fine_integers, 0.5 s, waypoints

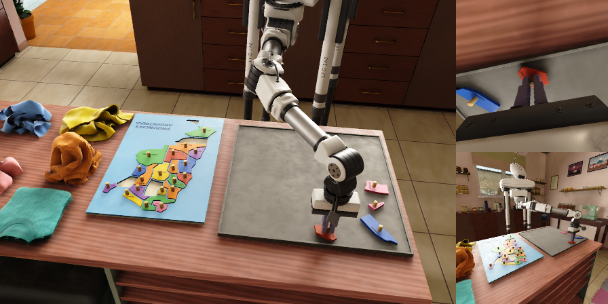R 816 347 817, 0 0 -100, 31 -95 0, 9. Base. Camera 1534 376 1631, -70 -32 -64, -41 91 1
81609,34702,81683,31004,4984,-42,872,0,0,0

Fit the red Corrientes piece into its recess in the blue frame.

82683,24962,85319,31421,361,-79,0,9,-18,-2
